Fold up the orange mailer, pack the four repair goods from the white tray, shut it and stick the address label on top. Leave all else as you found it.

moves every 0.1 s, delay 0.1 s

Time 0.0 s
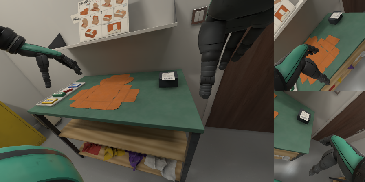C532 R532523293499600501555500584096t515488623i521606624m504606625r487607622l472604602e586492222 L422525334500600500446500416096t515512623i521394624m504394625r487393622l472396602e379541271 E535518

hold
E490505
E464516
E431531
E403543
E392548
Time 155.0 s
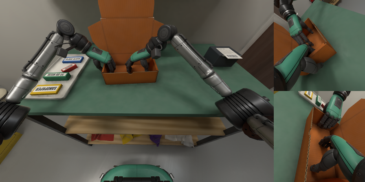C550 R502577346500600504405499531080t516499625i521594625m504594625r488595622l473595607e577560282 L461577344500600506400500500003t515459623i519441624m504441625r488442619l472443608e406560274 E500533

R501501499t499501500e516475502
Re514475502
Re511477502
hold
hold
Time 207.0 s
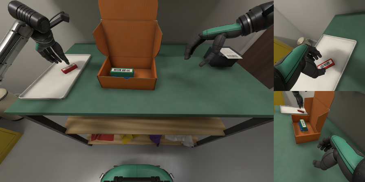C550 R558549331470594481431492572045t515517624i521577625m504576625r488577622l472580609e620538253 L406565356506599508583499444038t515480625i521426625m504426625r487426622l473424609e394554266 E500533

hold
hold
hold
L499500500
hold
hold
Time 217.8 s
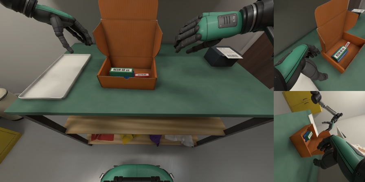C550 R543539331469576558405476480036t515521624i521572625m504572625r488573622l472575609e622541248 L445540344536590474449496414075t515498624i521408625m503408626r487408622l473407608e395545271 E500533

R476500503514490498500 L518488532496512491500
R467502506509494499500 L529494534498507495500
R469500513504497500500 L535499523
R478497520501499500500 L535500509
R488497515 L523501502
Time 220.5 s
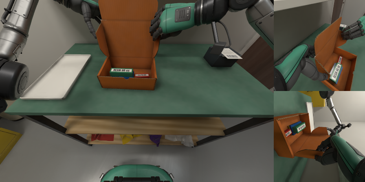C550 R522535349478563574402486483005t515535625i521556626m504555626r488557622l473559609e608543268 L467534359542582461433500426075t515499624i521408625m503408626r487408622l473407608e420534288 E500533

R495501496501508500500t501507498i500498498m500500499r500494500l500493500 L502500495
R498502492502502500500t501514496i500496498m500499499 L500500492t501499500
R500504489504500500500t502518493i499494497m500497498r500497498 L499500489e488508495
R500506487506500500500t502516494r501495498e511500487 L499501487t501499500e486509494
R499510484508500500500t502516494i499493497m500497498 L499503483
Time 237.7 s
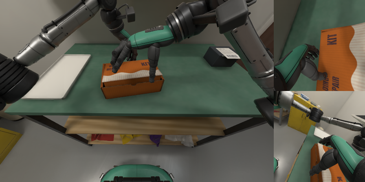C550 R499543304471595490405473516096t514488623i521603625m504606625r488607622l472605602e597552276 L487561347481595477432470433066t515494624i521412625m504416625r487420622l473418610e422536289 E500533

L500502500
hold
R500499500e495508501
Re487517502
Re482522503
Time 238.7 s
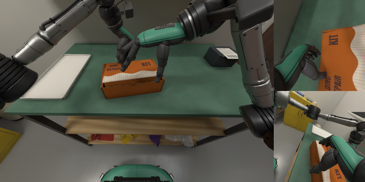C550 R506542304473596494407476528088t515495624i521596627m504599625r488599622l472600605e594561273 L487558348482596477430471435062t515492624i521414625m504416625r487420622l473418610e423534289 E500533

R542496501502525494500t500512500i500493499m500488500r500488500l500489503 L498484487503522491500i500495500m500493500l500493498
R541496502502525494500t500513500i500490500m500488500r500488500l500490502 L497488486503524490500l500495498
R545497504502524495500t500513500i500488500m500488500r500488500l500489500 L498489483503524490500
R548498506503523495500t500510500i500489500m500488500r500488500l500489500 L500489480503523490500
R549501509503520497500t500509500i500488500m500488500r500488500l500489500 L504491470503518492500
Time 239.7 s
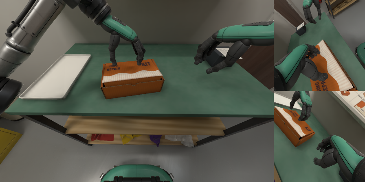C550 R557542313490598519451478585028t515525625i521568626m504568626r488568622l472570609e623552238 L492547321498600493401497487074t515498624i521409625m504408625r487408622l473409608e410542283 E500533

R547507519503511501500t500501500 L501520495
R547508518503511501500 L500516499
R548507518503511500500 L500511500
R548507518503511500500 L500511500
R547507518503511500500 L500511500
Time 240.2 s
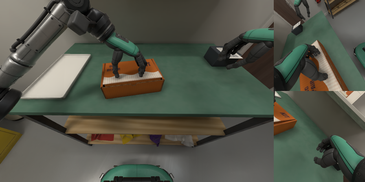C550 R584545322493596526470473591024t515527624i521566626m504567626r488567622l472569609e621562231 L493556317498600492401497487074t515498624i521409625m504408625r487408622l473409608e407547280 E500533

R547508518503510500500 L500512501
R547508518503510501500 L497499503
R547508518503511501500 L492484505
R547508519504511500500 L484476512
R546507519505511500500 L475478519
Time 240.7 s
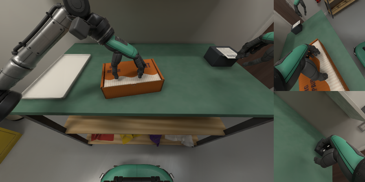C550 R610549332497595532489467594024t515527624i521566626m504567626r488567622l472569609e619565229 L491557318498600492401497486074t515498624i521409625m504408625r487408622l473409608e407547280 E500533

R538510518510509501500 L466484525
R527515518518506501500 L461490529
R515519516524504500500 L459493531
R506518513526502499500 L458494532e496488499
R501517511527501499500 L470496522
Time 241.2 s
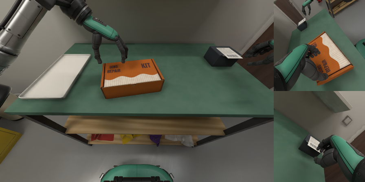C550 R629556342501583555502445583024t515528624i521566626m504567626r488567622l472569609e612576228 L473549332498600492401497486074t515498624i521409625m504408625r487408622l473409608e405542280 E500533

R499518510527500499500 L488497508
R500514507519500500500
R501506503508501500500
hold
R498499500
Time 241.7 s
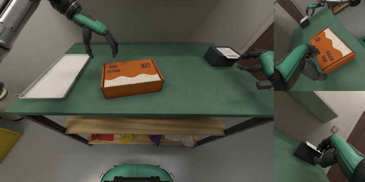C550 R630563347504558581502419558024t515528624i521566626m504567626r488567622l472569609e599589224 L465548338498600492401496486074t515498624i521409625m504408625r487408622l473409608e404539280 E500533

hold
L500500500
hold
R499499500
hold
hold
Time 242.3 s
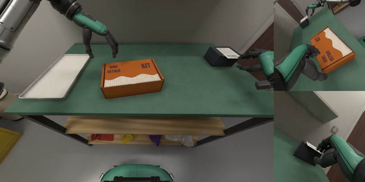C550 R629563348504558581502419558024t515528624i521566626m504567626r488567622l472569609e599590224 L465548338497600492401496486074t515498624i521409625m504408625r487408622l473409608e404540280 E500533

R496498506
R493496513
R495497517
R499499517
R500500513
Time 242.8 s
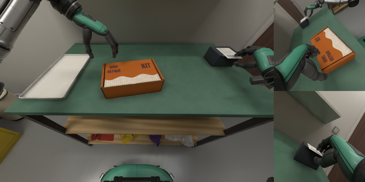C550 R627562353504558581502419558024t515528624i521566626m504567626r488567622l472569609e600589228 L465548338497600492401496486074t515498624i521409625m504408625r487408622l473409608e404540280 E500533

R500499507
R500499503
hold
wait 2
Rt500505500i500494500m500494500r500495500l500495500
hold
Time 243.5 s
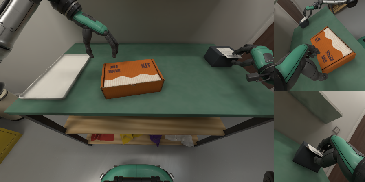C550 R627562356504558581502419558024t515528624i521566626m504567626r488567622l472569609e600588232 L465548338497600492401496486074t515498624i521409625m504408625r487408622l473409608e404540280 E500533

Ri500494500m500494500r500495500l500494500
Rt500504500i500493500m500494500r500495500l500494500
Rt500504500i500494500m500494500r500495500l500494500
Rt500504500i500493499m500494499r500495500l500494500
Rt500504500i500494499m500494499r500495500l501494500
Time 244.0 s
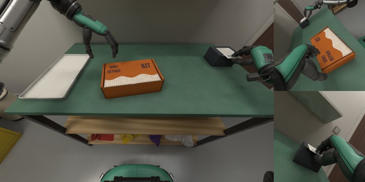C550 R627562356504558581502419558007t515534624i521556626m504557626r488559622l472560609e600588232 L465548338497600492401496486074t515498624i521409625m504408625r487408622l473409608e404540280 E500533

Rt500505500i500498500m500499500r500495500l501495500
Rt500503499i500497499m500499499r500493500l500494500
Rt501509496i499494497m500497498r500494500
Rt501515494i499490496m500495497
Rt502517494m500495498r500496498
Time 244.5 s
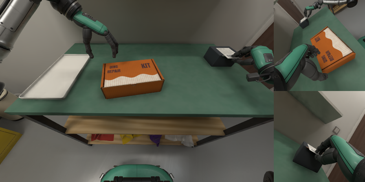C550 R627561356504558582502418558002t515537624i521553626m504554625r487551623l472551610e600588232 L465548338497600492401496486074t515498624i521409625m504408625r487408622l473409608e404540280 E500533

R501499499r501495498
R501497498i499491496l501499500
R500492495r501494497
R500485488t501514495
R500477480497500501500
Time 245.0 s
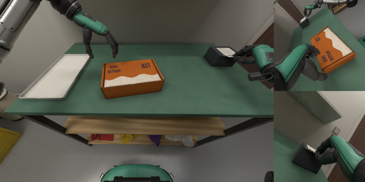C550 R627560356504558582501418558000t515540624i520552625m504553625r487550623l473550610e600587231 L465548338497600492401496486074t515498624i521409625m504408625r487408622l473409608e404539279 E500533

R499471476493500501500i500490496m501496498r501498499
R499466476489500500500
R499462477487500500500
R488467483489499501500
R466481490495498501500
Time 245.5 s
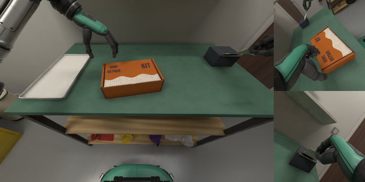C550 R627544344503569572502428569000t516541623i521551625m505552625r488546620l473549610e608581229 L465548338497600492401496486074t515498624i521409625m504408625r487408622l473409608e404540280 E500533

R450492496499497500500
R446495498500496500500e493507505
R446494497500496500500e493505508
R447495497500496500500
R446494497500496500500
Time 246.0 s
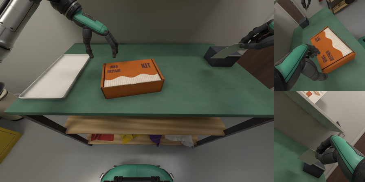C550 R602538340500572569499431572000t516541623i521551625m505552625r488546620l473549610e608581231 L465548338497600492401496486074t515498624i521409625m504408625r487408622l473409608e404539280 E500533

R446495497500496500500
R446494497500496500500
R447494497500496500500
R447494497500496501500
R447495497500496501500
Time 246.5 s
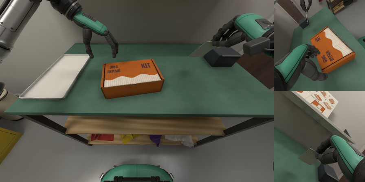C550 R573535339495572569494431572000t516541623i521551625m505552625r488546620l473549610e605580240 L465548338497600492401496486074t515498624i521409625m504408625r487408622l473409608e404540280 E500533

R446495496500496500500
R446494496500497500500
R447495496501497500500
R447497496502496499500
R446500494504497499500
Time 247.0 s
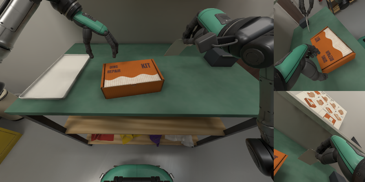C550 R543533338491572569490431571000t516541623i521551625m505552625r488546620l473549610e597579256 L465548338497600492401496486074t515498624i521409625m504408625r487408622l473409608e404540280 E500533

R446503493507498499500
R447506492509498499500
R448508491510498498500
R448510490511499497500
R448511490511499498500
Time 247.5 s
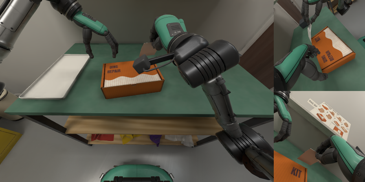C550 R514535335491563577485422561000t516541623i521551625m505552625r488546620l473549610e581583264 L465548338497600492401496486074t515498624i521409625m504408625r487408622l473409608e404540280 E500533

R460508492509499498500e479506502
R481503496e492501502
hold
R501500500
hold
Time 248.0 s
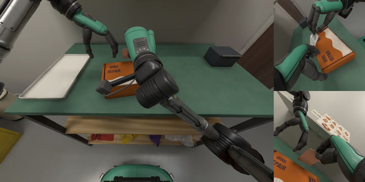C550 R497538332492553584482416551000t516541623i521551625m505552625r488546620l473549610e571586265 L465548338497600492401496486074t515498624i521409625m504408625r487408622l473409608e404539280 E500533

B496500500
B484500500
B472500500
B468500500
B477500500
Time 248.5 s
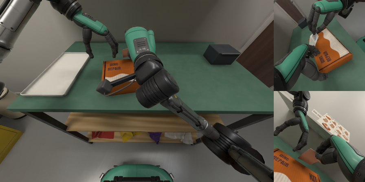C551 R497538332492554584482416552000t516541623i521551625m505552625r488546620l473549610e572585264 L465548338497600491401496486074t515498624i521409625m504408625r487408622l473409608e404539278 E500533

hold
hold
hold
hold
hold
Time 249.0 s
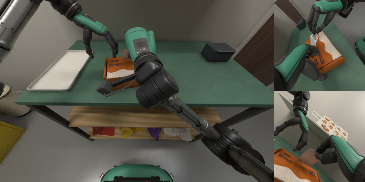C551 R497539332492554584482416552000t516541623i521551625m505552625r488546620l473549610e572585264 L465548338497600491401496486074t515498624i521409625m504408625r487408622l473409608e404539278 E500533

hold
hold
hold
L500500500
hold
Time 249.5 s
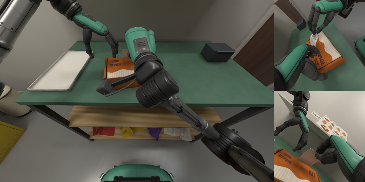C550 R497538332492553584482416551000t516541623i521551625m505552625r488546620l473549610e572586265 L465548338497600492401496486074t515498624i521409625m504408625r487408622l473409608e404540279 E500533

R500500505 L499500504500498500500
R501503522501500498500 L498501518501492500500
R502506529502500496500 L497502525501489500500
R501512518501500496500 L498502516500493500500
R500516502501500497500
